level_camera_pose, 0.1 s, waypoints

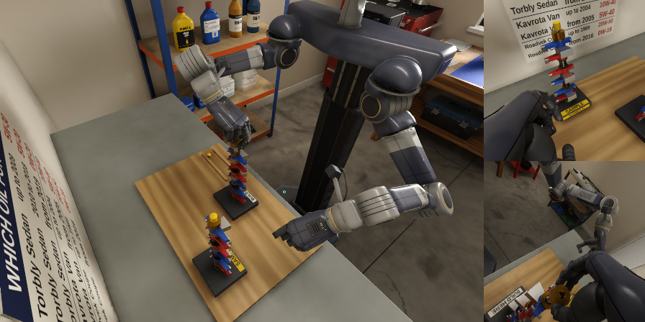R -12 494 562, 0 100 0, 84 0 -54, 24, tips 15 26 124, 24 65 125, 6 65 125, -10 42 56, -22 41 51. L 133 621 355, -22 88 42, 89 0 45, 23, tips 16 -20 106, 17 -73 107, 6 -44 74, -10 -41 66, -21 -39 60. Base. Camera 808, 1 72 70, 100 -1 0
R497624391500600500584500446024t500500500i500500500m500500500r500500500l500500500 L533655339478588542589500545023t500500500i500500500m500500500r500500500l500500500 B500500500

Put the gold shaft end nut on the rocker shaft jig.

R497624391500600500584500446010t502515496i499492498m500494498r500499501l501500500 L533655339478588542589500545022t500500501i500500501
